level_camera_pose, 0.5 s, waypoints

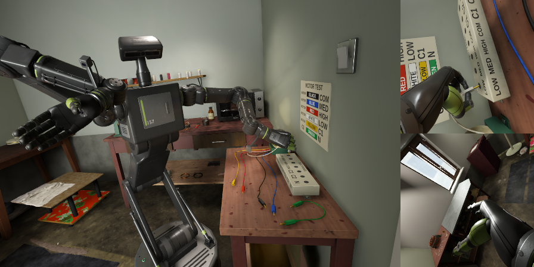R -317 46 385, 24 13 -96, -94 28 -20, 96, tips 15 -12 123, 21 106 124, 4 106 125, -13 107 122, -28 104 102. L 394 379 874, 73 58 36, -44 1 90, 1, tips 18 -34 106, 18 -56 108, 6 -44 67, -10 -41 60, -21 -40 54. Base. Camera 449, -3 27 96, 99 13 0
R421512346524513404406528480096t500500500i500500500m500500500r500500500l500500500 L598595468573558536456501590001t500500500i500500500m500500500r500500500l500500500 B500500500

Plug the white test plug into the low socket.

R421512346524514404406528480096 L598596468573558536455501589000t499497499i500503498m500499500 B499501500
